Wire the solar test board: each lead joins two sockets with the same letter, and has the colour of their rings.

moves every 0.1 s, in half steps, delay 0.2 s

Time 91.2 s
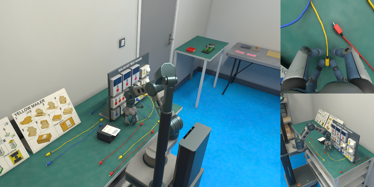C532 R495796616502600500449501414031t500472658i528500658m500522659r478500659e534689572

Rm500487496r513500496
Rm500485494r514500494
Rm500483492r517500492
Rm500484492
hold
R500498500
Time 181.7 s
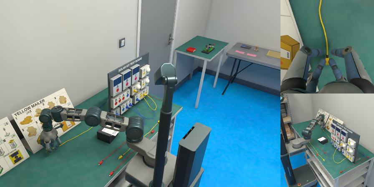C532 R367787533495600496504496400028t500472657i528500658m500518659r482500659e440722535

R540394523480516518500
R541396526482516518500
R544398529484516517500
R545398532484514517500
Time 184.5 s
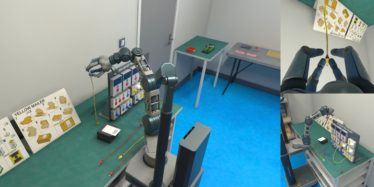C532 R427677602411546505464437431028t500472657i528500658m500518659r482500659e526675562

hold
hold
hold
hold
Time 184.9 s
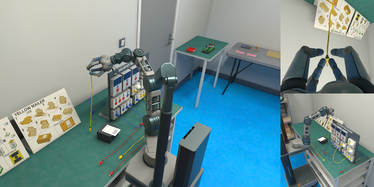C532 R428676603410543506465436431028t500472657i528500658m500518659r482500659e528675560

hold
hold
hold
hold
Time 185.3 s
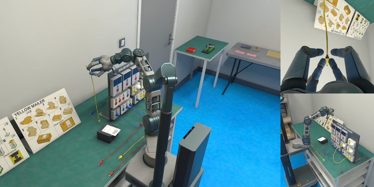C532 R428676603410543506465436431028t500472657i528500658m500518659r482500659e528675560

hold
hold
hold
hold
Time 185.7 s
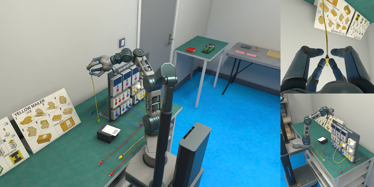C532 R428676603410543506465436431028t500472657i528500658m500518659r482500659e528675560

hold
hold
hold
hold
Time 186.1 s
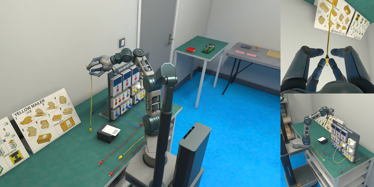C532 R428676603410543506465436431028t500472657i528500658m500518659r482500659e528675560

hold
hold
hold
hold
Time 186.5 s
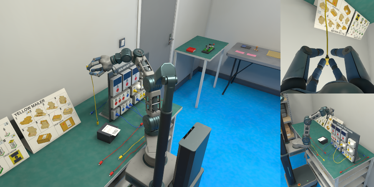C532 R428676603410543506465436431028t500472657i528500658m500518659r482500659e528675560

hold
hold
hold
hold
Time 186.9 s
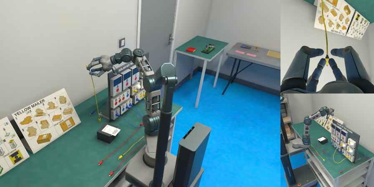C532 R428676603410543506465436431028t500472657i528500658m500518659r482500659e528675560

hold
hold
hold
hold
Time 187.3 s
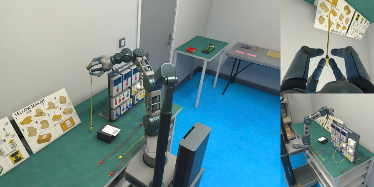C532 R428676603410543506465436431028t500472657i528500658m500518659r482500659e528675560

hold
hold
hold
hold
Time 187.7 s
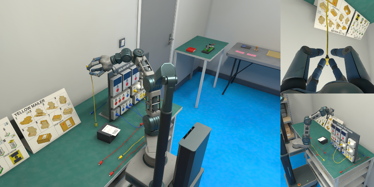C532 R428676603410543506465436431028t500472657i528500658m500518659r482500659e528675560

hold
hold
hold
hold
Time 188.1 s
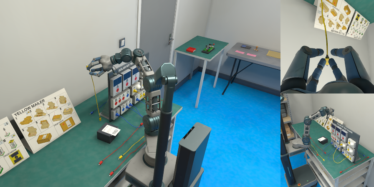C532 R428676603410543506465436431028t500472657i528500658m500518659r482500659e528675560

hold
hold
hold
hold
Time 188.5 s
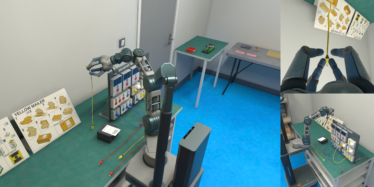C532 R428676603410543506465436431028t500472657i528500658m500518659r482500659e528675560

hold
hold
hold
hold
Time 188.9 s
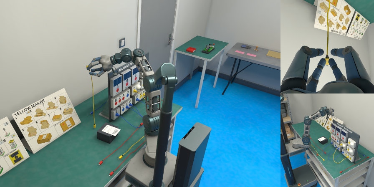C532 R428676603410543506465436431028t500472657i528500658m500518659r482500659e528675560

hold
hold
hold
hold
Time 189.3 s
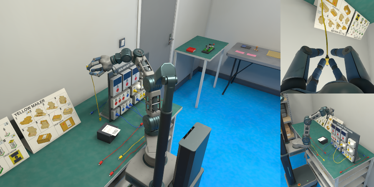C532 R428676603410543506465436431028t500472657i528500658m500518659r482500659e528675560

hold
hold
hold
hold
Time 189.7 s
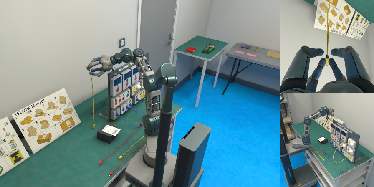C532 R428676603410543506465436431028t500472657i528500658m500518659r482500659e528675560

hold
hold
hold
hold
